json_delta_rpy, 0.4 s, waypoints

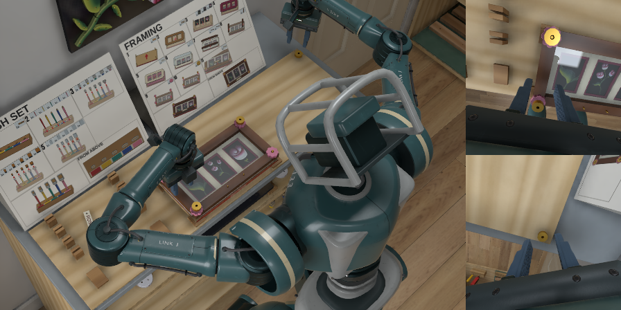R 555 -431 98, -1 1 -100, 87 50 -1, 39. L 390 158 101, 1 0 -100, -5 -100 0, 37. Base. Camera -326 693 1588, 39 -39 -83, -67 -74 3

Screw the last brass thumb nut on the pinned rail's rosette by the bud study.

{"right": {"position": {"x": 5.2, "y": -21.2, "z": -45.5}, "rotation": {"roll": -0.3, "pitch": -0.2, "yaw": 15.0}}, "left": {"position": {"x": -14.5, "y": 0.0, "z": -0.1}, "rotation": {"roll": -0.1, "pitch": 0.0, "yaw": 45.0}}, "base": {"forward": 0.0, "left": 0.1, "turn_left": 0.0}}
